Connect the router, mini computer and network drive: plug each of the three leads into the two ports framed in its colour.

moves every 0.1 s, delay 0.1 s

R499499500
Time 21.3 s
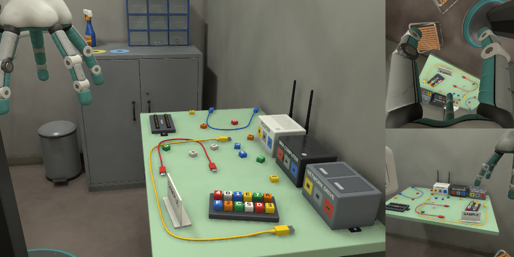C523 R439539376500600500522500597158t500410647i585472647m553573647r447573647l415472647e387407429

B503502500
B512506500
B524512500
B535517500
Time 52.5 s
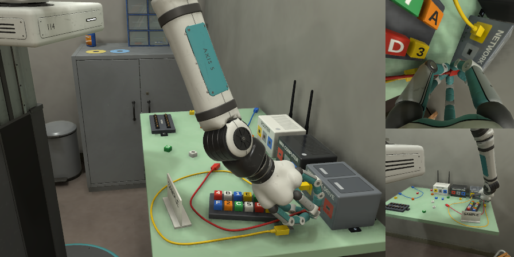C523 R557609395570570515567442454019t500488645i514495646m515521646r491512646l489496645e467479415

hold
hold
R499499501
Ri489504494m494492496r507490494l509503495
R499499501
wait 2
R503501502498501499500t500506497r507491494l508503495
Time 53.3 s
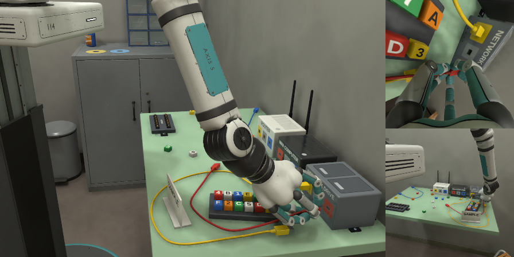C523 R557609395570570515567442454019t500488645i514495646m515521646r491512646l489496645e467479415

R505503503496503499500
R506504503
R505502502l508502496
R505501502500501499500
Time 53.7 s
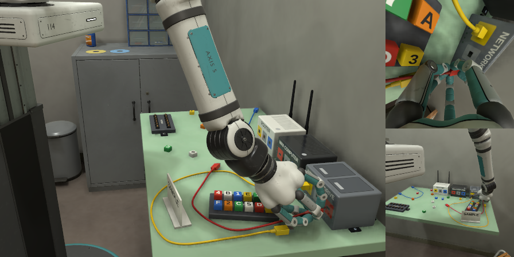C523 R560611396571570511566440454019t500488645i514495646m515521646r491512646l489497645e468481417

R504500502500502499500
R503499502500502500500t500505497i490503495m495493496r506491494
Rt500506497i489504494r507491494
R502497501501500498500t500507496i488504493m494492495r508490493l509503494
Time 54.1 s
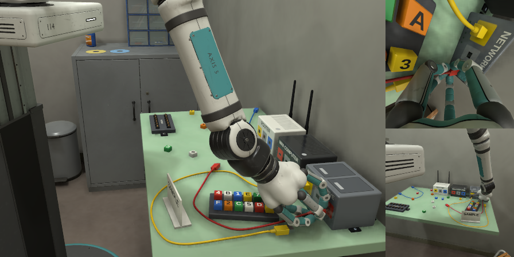C523 R561611396572569509564440453019t500488646i514495646m515521646r491512646l489496645e469482418

R501497500502499496500t500508495i487505492m493490494r509489492l511504493
R500496500502499495500t500509495i486505492
R500495500502499495500m493489494r509488492l512505493
R500494500502498495500t500510495i484506491m492488493r510487491l513505492
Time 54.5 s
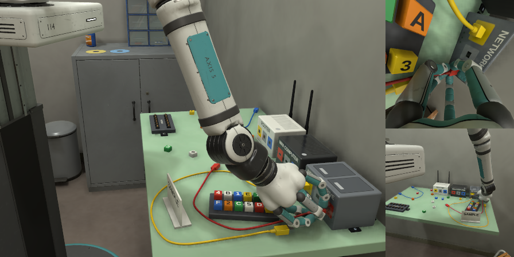C523 R561611396574566511562438452018t500488645i514495646m514521646r491511646l489496645e469483418

R501495500502498495500i484506490r511487490
Ri484505490r510487490
R504497501t500508496i485505491m497496498r510488491l511504494
R506496501t500507496i486504492m498497499r509489492l510504494
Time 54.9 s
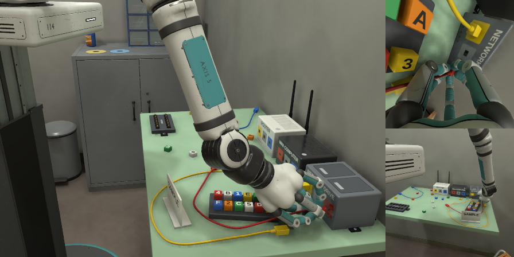C523 R561610396577562514560436451013t500489645i514496647m511514642r491512646l490496644e468484416

R507496501i487504492m498498499l509504494
R509495502t500506496i488504493m499499500r508490493l508504495
R509495502500500499500t500506497r507491494
R511495502i489504493
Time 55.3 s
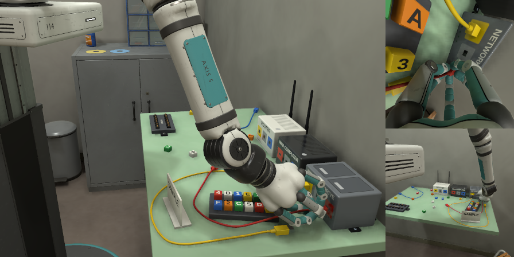C523 R561610397577562514560437451013t500488645i514495647m510514642r490511646l490495644e468484416

R512494502t500508496i487505492m499498499r509490493l509505495
hold
hold
R506497501t500507496i489506494m499500500r509493494
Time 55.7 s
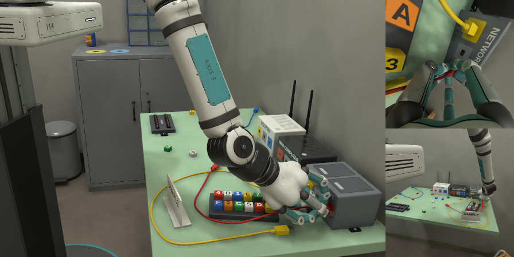C523 R563609397577562514560437451011t500488646i513494646m510513641r490509645l490494644e468484417

hold
Ri490507494m500501500r509494495l508504495
R505497501t500507496
R503498501t500505497i493505496r507496496l506503496
R501498501t500502499i497502499r502498499l502501499
R499498501t500499500i500499500r500499500l499500500
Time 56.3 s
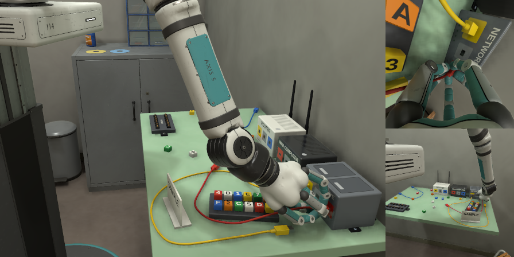C523 R563609397577562514560436451012t500488646i513494646m510513642r490509645l490494645e468484417

R497498500r499500500
R495497500500501500500t500499500i501500500m501501501
R493493500499503502500i501500499m501501500r500501499l500500499
R491486500498505503500t500497499i503499499m502503500r499502499l498499499
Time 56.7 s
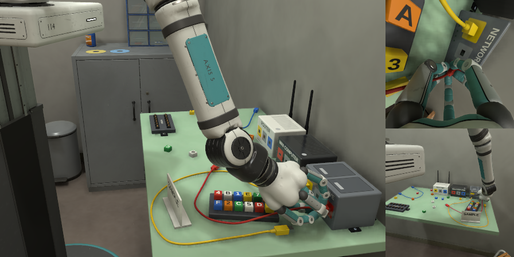C523 R562609397578562514559436451015t500486646i514493647m510514642r488510646l488494645e468483417

R490480499497506504500t500491500i507499500m506508502r497507500l492498500
R489477501496508506500t500487499i510498501m509512504r495511501l487498500
R486477507496508508500t500484499i512498501m511515504r494512502l484497501
R483481516496507509500t500487500i513497500m511514503r494512501l486497501
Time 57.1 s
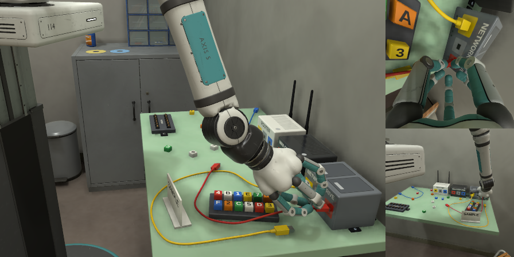C523 R558602396574567504559438448030t500477646i520492646m515520643r486516645l481492645e468471419

R480487526496506511500t500493501
R477492534497504512500i506499500m504505501
R475496540499502513500m501501500
R474498544499501513500m499499500
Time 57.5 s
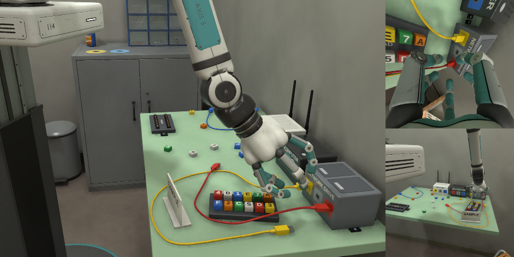C523 R550596406563577494563444446057t500465647i532489646m525534646r480527646l468489646e469457429

R473499546499501514500
R473500547500500514500m498498500
R473501547501499513500m498498500
R473501546502499513500m498498500
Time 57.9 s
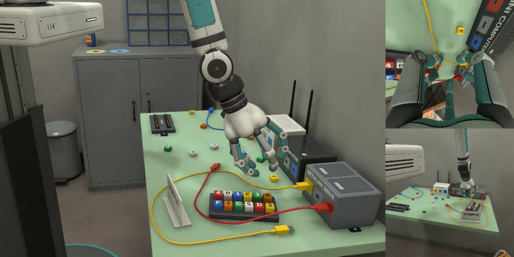C523 R538596426546588492572457446057t500465647i533490646m524533646r480528646l467489646e469448442

R474500544503499512500m498498500
R476500541503499511500m498497500
R476502541504499511500
R476504541505499512500
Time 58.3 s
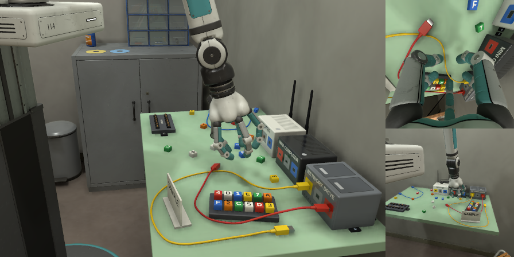C523 R526597445530595496580473446055t500465647i533490646m522530646r480528646l467489646e469443453

R479509535507500512500
R485513526508503511500
R491516515508504509500
R496516507507505507500
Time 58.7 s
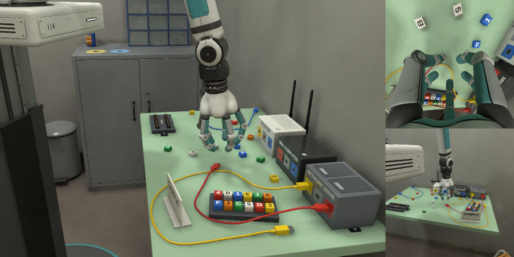C523 R517601460513599504582492443054t500465647i533490646m521528646r480528646l467489646e471445460

R498513502505504504500
R498508500504503502500
R498504500503502501500
R499502499501501501500
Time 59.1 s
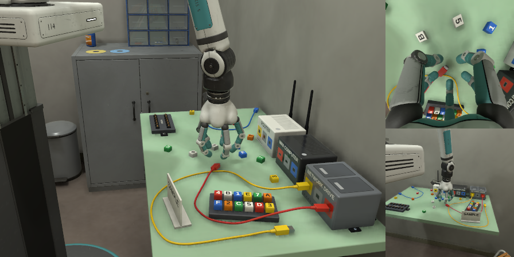C523 R516607462506599511579502438054t500465647i533490646m521528646r480528646l467489646e474450458

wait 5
R499499499
hold
hold
R499501499500501500500
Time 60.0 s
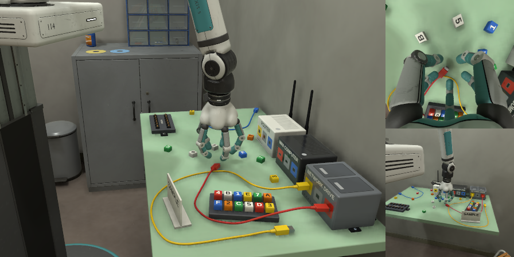C523 R516608462505599512578504438054t500465647i533490646m521528646r480528646l467489646e474451458

R499504499500502500500
R500508499500503500500
R501511499500504500500
R500512499500505500500
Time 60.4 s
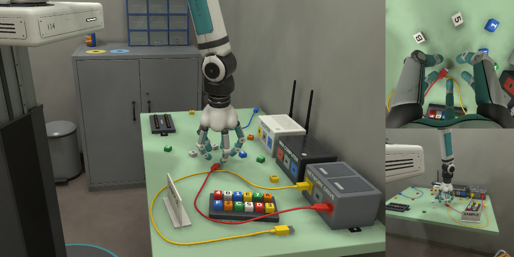C523 R516610462505599512576504436054t500465647i533490646m521528646r480528646l467489646e475453458

R500510499500505500500
R499506499500503500500
R499503499500502500500t500502499i499500500m499499500r501499500l501500500
Rt500506499i496501500m497496500r503496500l504501500
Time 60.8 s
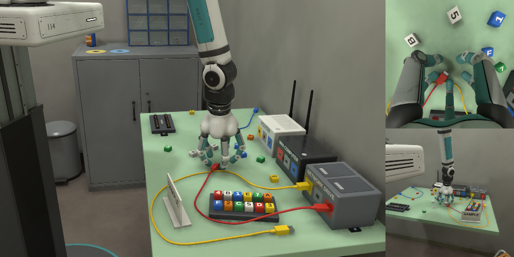C523 R517615462505599511572504431054t500465647i533490646m521528646r480528646l467489646e476457458

R498501498t500509500i493502500m495494500r505494500l507502500
R498500496t500510500i490503500m494492500r506492500l510503500
R497500496t500501500i497501499m498497499r502497499l503501499
R497500497t500504498i492503497m495493497r505493497l508503497
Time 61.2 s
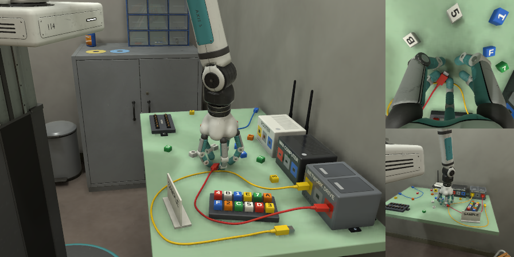C523 R516615461505599511571504430039t500473646i527491646m517523647r484523647l473491646e477458457

R498500498t500507497i489503495m493490495r507490495l511504495
Rt500508497i490503496r506490495
R498498500i493502497
R497497503i497501499r501493497
